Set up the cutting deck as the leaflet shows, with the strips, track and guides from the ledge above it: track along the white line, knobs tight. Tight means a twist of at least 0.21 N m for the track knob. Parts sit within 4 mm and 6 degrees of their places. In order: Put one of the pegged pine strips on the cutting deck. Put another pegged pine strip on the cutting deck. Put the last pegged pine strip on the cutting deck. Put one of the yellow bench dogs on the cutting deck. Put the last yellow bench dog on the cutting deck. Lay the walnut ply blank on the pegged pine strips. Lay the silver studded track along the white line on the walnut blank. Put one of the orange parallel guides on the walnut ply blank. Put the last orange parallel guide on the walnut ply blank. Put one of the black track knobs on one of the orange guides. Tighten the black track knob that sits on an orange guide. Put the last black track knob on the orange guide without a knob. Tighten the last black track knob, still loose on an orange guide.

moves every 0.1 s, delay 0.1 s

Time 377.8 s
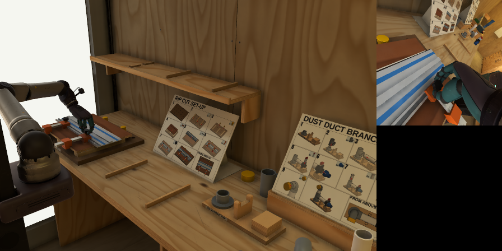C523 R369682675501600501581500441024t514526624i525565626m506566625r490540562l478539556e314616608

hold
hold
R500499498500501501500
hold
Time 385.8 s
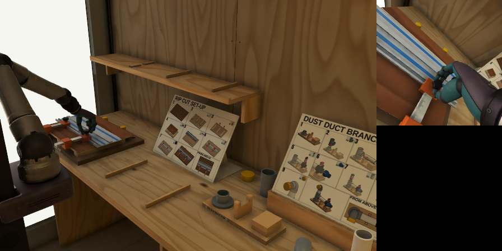C523 R370682674499600499574502567025t515526624i524567625m506566625r490541562l479539556e317584587

R499498500500553499500
R499499500500553499500
R499499500500553499500
R499499500499553499500
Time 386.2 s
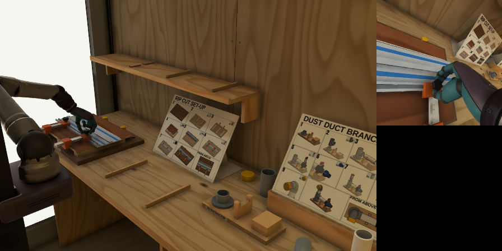C523 R369682674499600500599501517025t514526624i524567625m506565625r490541562l479539556e305602592

R500499500499553499500
R500499499499553499500
R500499499500552500500
R500499499499541500500
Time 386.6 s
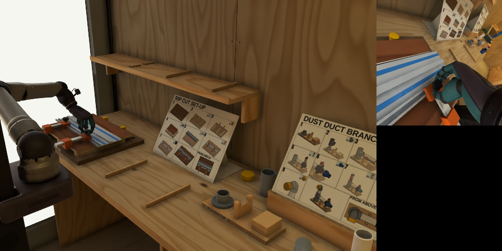C523 R369682675500600500592500460025t514526624i524567625m506566625r490541562l479539556e308613603

R501499499499526500500
hold
hold
hold
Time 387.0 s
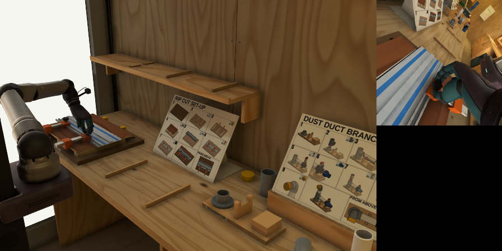C523 R369682675500600500572500431025t514526624i524566625m506566625r490541562l479539556e316617610

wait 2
Rt501502500i500499500m500499500
Rt500499500i500501500m500501500
Rt500497500i500503500m500503500
Rt500497500i500504500m500504500
Ri500503500
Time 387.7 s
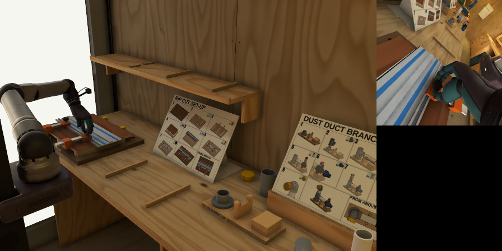C523 R369682675500600500571499430029t513523624i524568625m506567625r490541562l479539556e316617611

hold
Rt501500500m500502500r500500502l500500502
R499500498500499500500t501499500i500502500m500503500
R498500499500484500500t501495500i500506500m500506500e485499488
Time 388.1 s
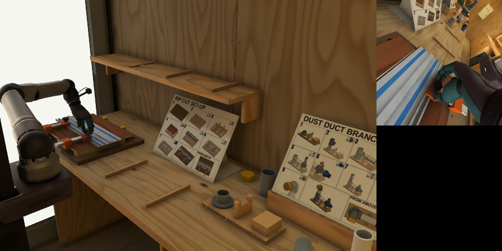C523 R369682675500600499571499430033t514522624i524570625m506570626r490541563l478539557e316617611

R497499500501461500500t501495500r500500502l501500502
R496499500501441500500
R496498499500429500500
R498498497500425500500r500499501e477454449
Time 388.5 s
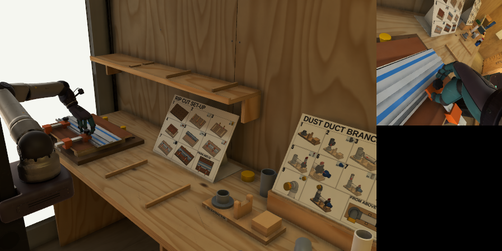C523 R368682675499600500593501463043t515518624i524576625m506576626r490541565l479539559e310614605

R499498496500423499500
R500499496501423499500
R500499496501423499500
R500499496501431499500
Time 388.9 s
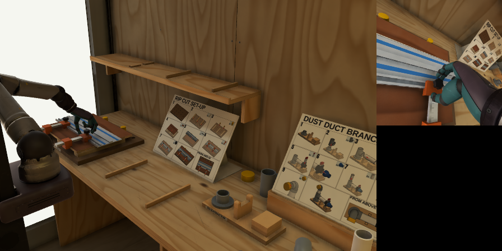C523 R368683674499600498585502552044t515517624i524576625m506576626r490540566l479539560e310591588

R499498497502442499500
R499497498502451500500e586449496
R499496499502457500500
R500496499502461500500
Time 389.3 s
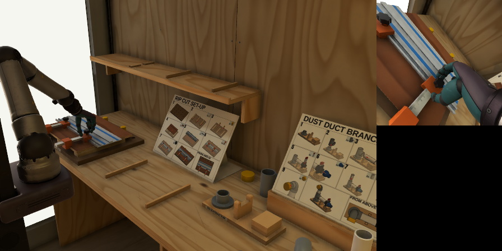C523 R368683674500600498547502588044t515517624i524576625m506576626r490540566l479539560e330575587

R501495499502463500500e590479498
R501495500502465501500e587488497
R501494500501465501500e582495497
R501495500501463501500e579502498
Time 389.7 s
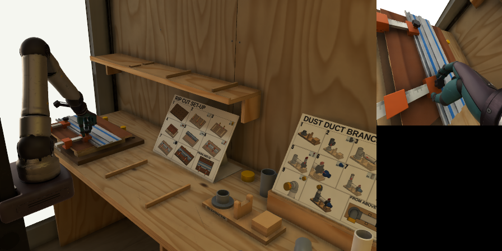C523 R369683673501600498509502600044t515517624i524576625m506576626r490540566l479539560e357568586

R501495500501457501500e578509499
R502496500501450501500e576517502
R502496501501442502500e572525507
R502495502501434502500e564533515
